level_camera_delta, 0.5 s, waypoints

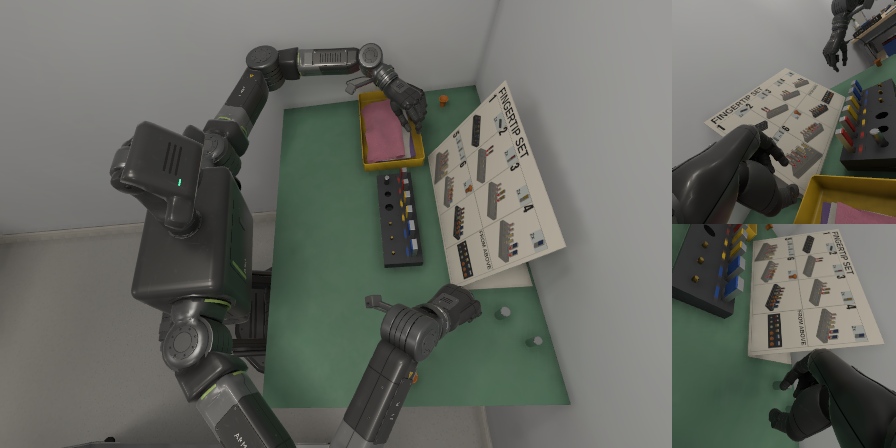R 148 732 131, 32 92 -21, 57 -1 82, 15, tips 15 26 124, 15 68 126, 7 43 74, -10 41 66, -22 39 59. L 115 732 656, 31 87 -39, -55 50 67, 14, tips 15 -26 124, 15 -68 126, 6 -43 74, -10 -40 66, -21 -39 60. Base. Camera 846, -13 89 45, 99 14 0

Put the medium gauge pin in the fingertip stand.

R658531462496493497501t500500500i500500500m500500500r500500500l500500499 L500500500500500500501t500500500i500501500m500500500r500500499l500500500 B500500500
